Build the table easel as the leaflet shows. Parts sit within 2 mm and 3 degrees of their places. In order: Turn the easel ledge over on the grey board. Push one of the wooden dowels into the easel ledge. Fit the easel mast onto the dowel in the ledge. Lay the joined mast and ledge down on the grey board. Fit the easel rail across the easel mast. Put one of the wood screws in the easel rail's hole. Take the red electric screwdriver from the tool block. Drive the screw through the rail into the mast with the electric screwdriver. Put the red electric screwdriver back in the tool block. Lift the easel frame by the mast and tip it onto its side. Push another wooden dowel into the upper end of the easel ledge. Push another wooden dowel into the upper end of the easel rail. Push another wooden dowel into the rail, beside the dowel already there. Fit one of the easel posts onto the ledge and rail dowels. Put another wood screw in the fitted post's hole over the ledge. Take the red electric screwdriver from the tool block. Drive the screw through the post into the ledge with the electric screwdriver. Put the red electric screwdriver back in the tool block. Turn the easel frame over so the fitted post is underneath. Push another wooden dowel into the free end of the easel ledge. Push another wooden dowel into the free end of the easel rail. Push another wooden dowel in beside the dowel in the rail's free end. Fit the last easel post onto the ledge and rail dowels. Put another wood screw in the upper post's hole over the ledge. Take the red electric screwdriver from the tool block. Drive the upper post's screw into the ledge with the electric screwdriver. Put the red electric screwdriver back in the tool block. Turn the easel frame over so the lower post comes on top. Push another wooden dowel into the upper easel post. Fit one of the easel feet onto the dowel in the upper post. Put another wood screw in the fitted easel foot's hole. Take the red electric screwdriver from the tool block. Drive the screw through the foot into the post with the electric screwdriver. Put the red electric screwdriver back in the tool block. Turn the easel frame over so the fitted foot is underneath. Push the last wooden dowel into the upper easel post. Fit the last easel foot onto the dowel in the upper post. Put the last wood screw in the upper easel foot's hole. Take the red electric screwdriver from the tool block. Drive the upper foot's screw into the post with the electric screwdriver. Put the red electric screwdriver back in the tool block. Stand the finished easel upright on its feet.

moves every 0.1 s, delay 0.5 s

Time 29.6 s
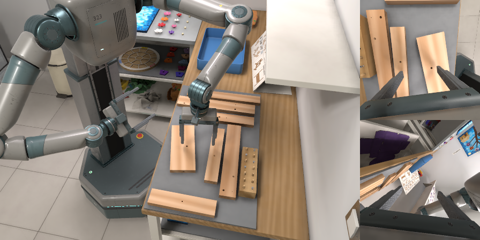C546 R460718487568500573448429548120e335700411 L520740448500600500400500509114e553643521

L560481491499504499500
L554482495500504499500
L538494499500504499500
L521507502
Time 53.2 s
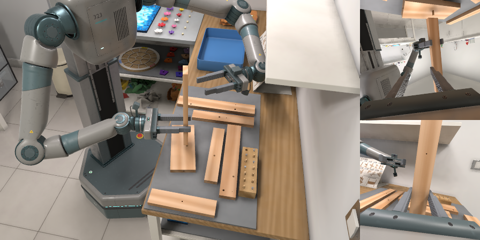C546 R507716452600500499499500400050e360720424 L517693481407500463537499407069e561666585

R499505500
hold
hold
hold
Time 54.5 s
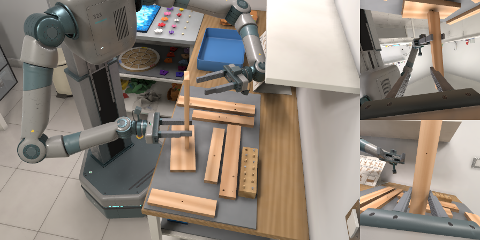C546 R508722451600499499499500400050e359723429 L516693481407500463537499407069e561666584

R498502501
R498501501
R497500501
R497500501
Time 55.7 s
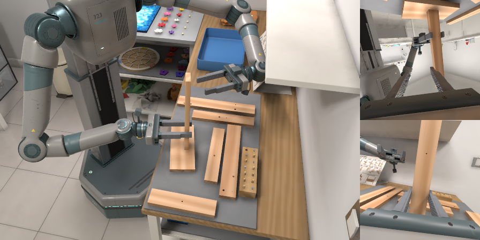C546 R508723452600499499499500400050e358724431 L517693481407500463537499407069e561666585

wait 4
R498490500500500500500
R498479501498499499500
R496465502489494495500
R493458503478488491500
R489454504471483489500
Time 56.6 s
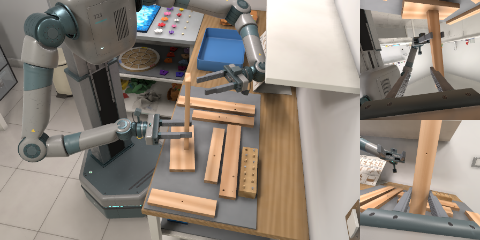C546 R507723452600499499499500400050e358724431 L517693481407500463537499407069e561666585

R487454504469481489500
R485457505470479490500
R484462504470478490500
R483467505471477490500
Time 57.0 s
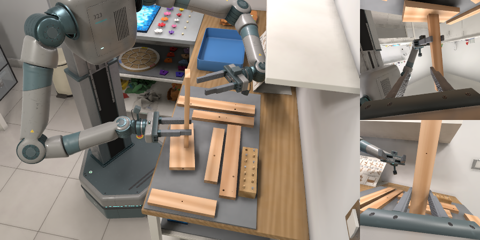C546 R507716452600496503503494400050e358720424 L517693481407499463537500407069e561666585

R482473504472477490500
R482478505473476491500
R482484504473475491500
R482489504473474490500e526482477
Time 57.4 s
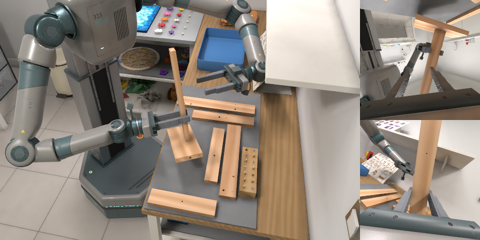C546 R503701453595489529522457412050e355711414 L517693481407500463537500407069e561666585

R482495504473474490500
R483499504474473490500
R483505504474473490500
R484509504475472490500
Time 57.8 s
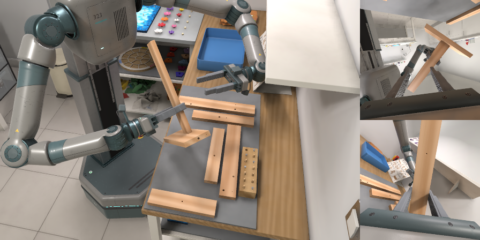C546 R497693455581493558536428441050e359708410 L517693481407500463537500407069e561666585

R485513504475473490500
R487517504475472489500
R488521504475472489500
R489524504475472489500
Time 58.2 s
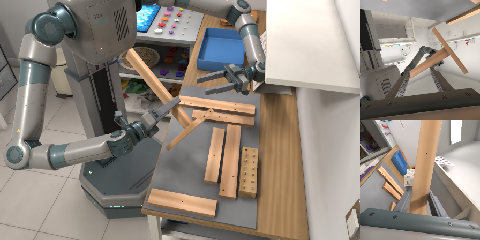C546 R491692456558507581539410480050e369702403 L517693481407500463537500407069e561666585

R490527504475473489500
R491529504476473488500
R493531505476472487500
R495532505476472487500
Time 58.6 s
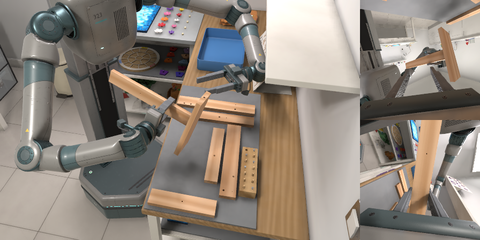C546 R486697457531527591527406519050e384696398 L517693481407500463537500407069e561666585

R497534505476472487500
R500535505477472486500
R501535506477472486500
R504534506477473485500
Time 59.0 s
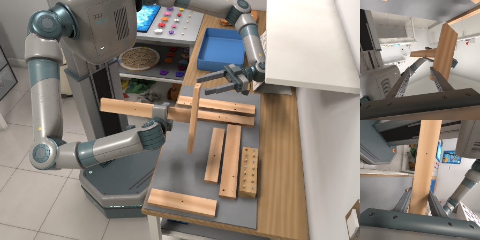C546 R483708458506551586502414551050e397692397 L517693481407500463537500407069e561666585

R505533507477473485500
R508532508478473484500
R509531509478473484500
R511530509479473484500
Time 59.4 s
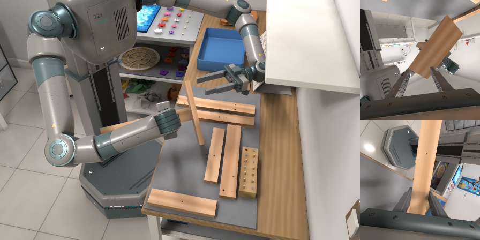C546 R482720460489574567468434568050e409690399 L517693481407500463537500407069e561666585

R512528508479473484500
R511526507480475484500
R509524505483478485500
R505524503489485490500
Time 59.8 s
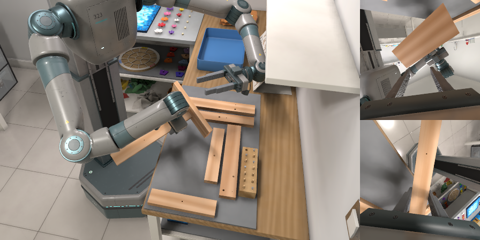C546 R484733462486591539436461566050e419689402 L517693481407500463537499407069e561666585

R501523501
R499517500499498498500
hold
hold
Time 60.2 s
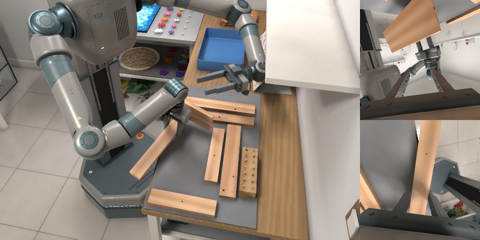C546 R489744465496599511412491547050e425690406 L517693481407499463537499407069e561666585

hold
hold
hold
hold
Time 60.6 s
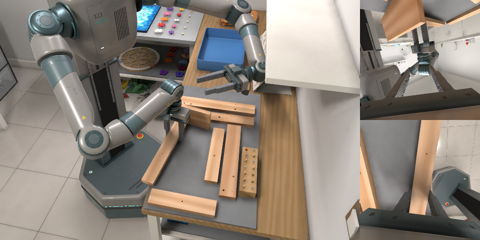C546 R490751465502600504408500539050e424692408 L517693481407500463537500407069e561666585

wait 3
R499498500500500500522
R499499500
hold
R498497500
R498487500
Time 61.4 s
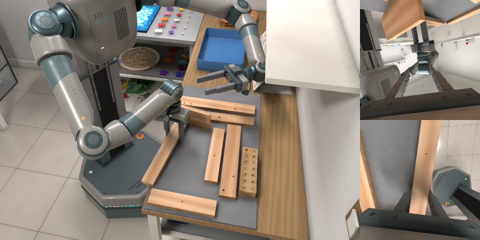C546 R490751465502600504408500539050e424692407 L517693481407500463537499407069e561666585

R498475499
R498462499
R497457496500502500500e509475488
R496460480500511500500e502465479
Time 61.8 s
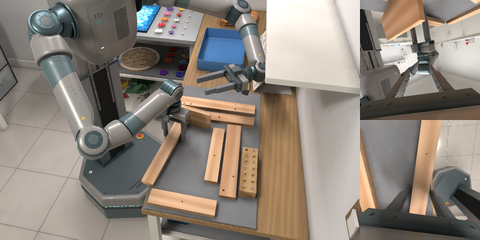C546 R490751465502600504408500539072e424692408 L517693481407500463537499407069e561666585

R495470462499522501500e489466474
R495483446499530502500
R495493439499532502500
R495499436499533502500
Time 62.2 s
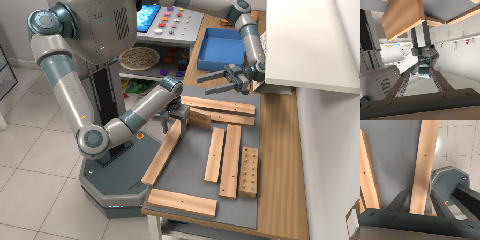C546 R489743465502600504408501539072e427687405 L517693481407499463537499407069e561666585

R495501436499533502500
R495501436499533501500
R495500436499533501500
R495498436499533500500
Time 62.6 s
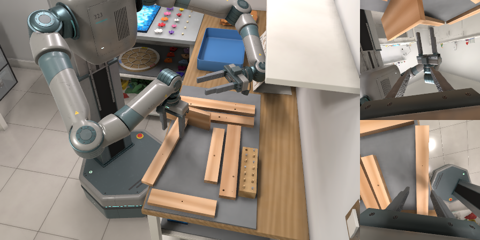C546 R489733452502600502421500561072e421678397 L517693481407500463537499407069e561666585

R495496436498533500500
R495495436498533500500
R496494437499532500500
R496496440499531500500
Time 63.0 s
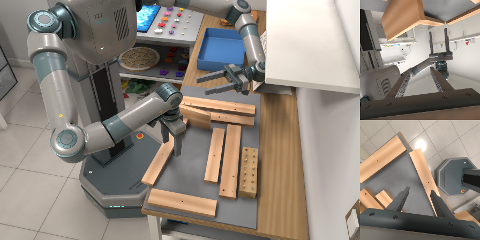C546 R488734430500600501450499587072e410676392 L517693481407500463537499407069e561666585

R497500446500528500500
R497510462499520500500
R498517479499512499500
R499516493499505499500
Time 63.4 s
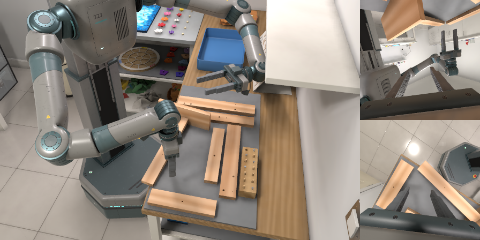C546 R487733408500600500488500599072e403674389 L517693481407500463537499407069e561666585

hold
hold
hold
hold
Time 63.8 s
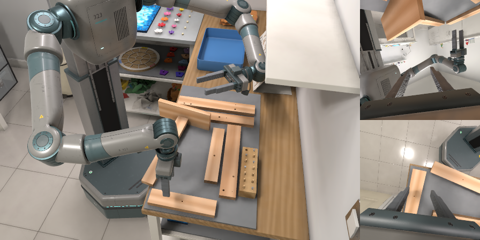C546 R486734390500600501519500598072e401674388 L517693481407500463537500407069e561666585

hold
hold
hold
hold
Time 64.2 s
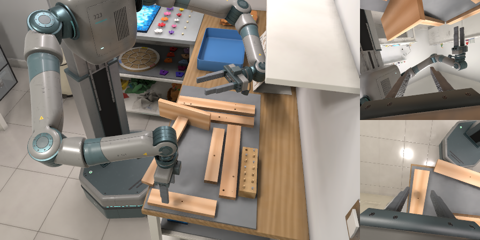C546 R486737389500600500522500598072e401675388 L517693481407500463537499407069e561666585

R499499501
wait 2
R500501501500500500505
R500504500
R500506500
R500507500
R500510500
R500515499
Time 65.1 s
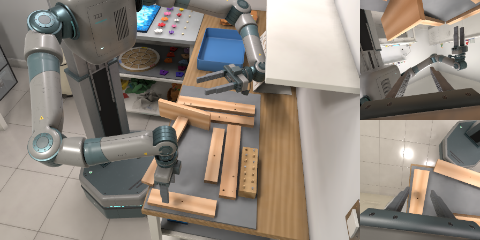C546 R486737389500600500521500598077e401675388 L517693481407500463537499407069e561666585

R500523498
R500528499500500500500
R500527500e505509505
R500522501
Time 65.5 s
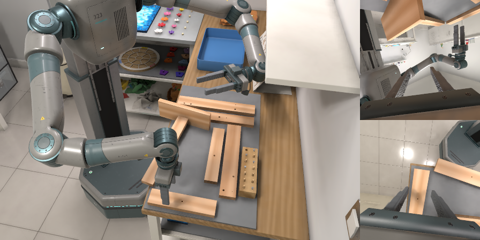C546 R487740389500600500521500598077e401676389 L517693481407500463537500407069e561666585

R500512500
R499505500500500500500
hold
hold
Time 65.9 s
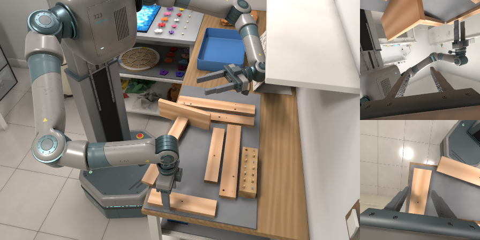C546 R487749389500600500521500598077e402680391 L517693481407500463537500407069e561666585

R499499501
R499499501500500500460 L499499501500500500508
R499499501500500500460
R499499501500500500460
